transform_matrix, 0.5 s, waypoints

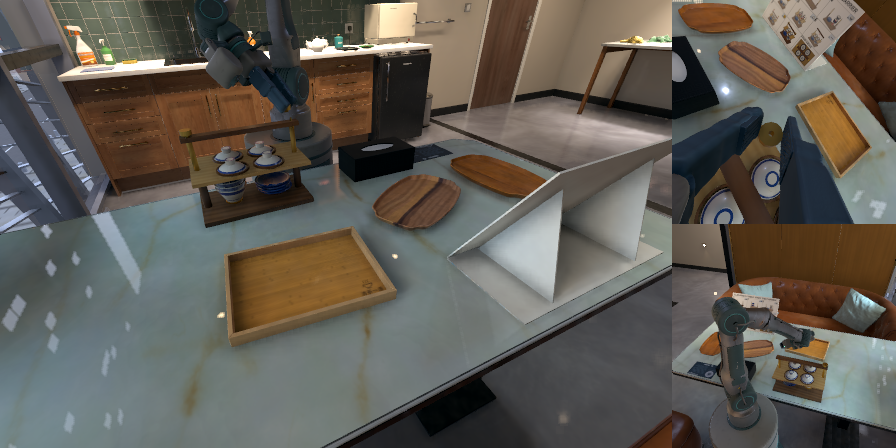R 344 -248 1010, 70 20 -69, 38 -92 11, 26. Base. Camera 988 -703 1187, -60 57 -56, 71 71 -3
matrix: 0.611 0.377 0.696 0.344 0.337 -0.920 0.202 -0.248 0.716 0.111 -0.689 1.010; gripper: 0.026
base: 0.000 0.000 0.000

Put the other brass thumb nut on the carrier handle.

matrix: 0.608 0.410 0.680 0.269 0.354 -0.906 0.231 -0.227 0.711 0.101 -0.696 0.990; gripper: 0.000
base: 0.000 -0.001 0.000
